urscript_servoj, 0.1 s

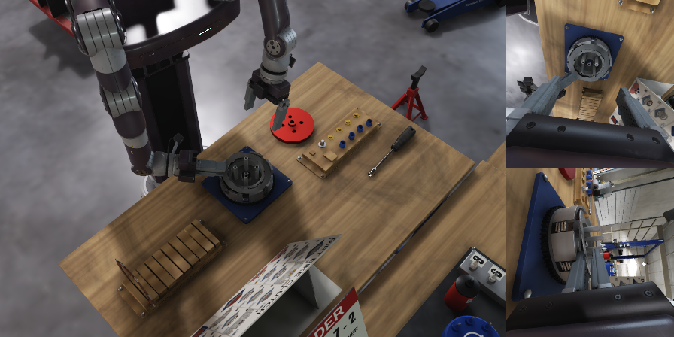R joints 13 76 72 39 -68 -83 84, 397 -56 928, 56 81 -17, 10 14 99, 12. L joints -9 18 42 93 36 26 -103, 425 74 1110, 5 -27 -96, 98 19 0, 94. Torso joints 929. Base. Camera 1175 -439 2173, -48 30 -82, 56 83 -2
servoj([0.2257, 1.3184, 1.2494, 0.6809, -1.1786, -1.4417, 1.4712]) # right
rq_move(224) # right
servoj([-0.1556, 0.3209, 0.7247, 1.6313, 0.6280, 0.4501, -1.7934]) # left
rq_move(1) # left
set_torso([0.929])
set_base([0.000, 0.000, 0.0000])

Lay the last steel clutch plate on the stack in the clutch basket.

servoj([0.2417, 1.3129, 1.2550, 0.6862, -1.1938, -1.4400, 1.4651]) # right
rq_move(223) # right
servoj([-0.1558, 0.3218, 0.7230, 1.6311, 0.6260, 0.4517, -1.7909]) # left
set_base([0.000, 0.000, -0.0001])
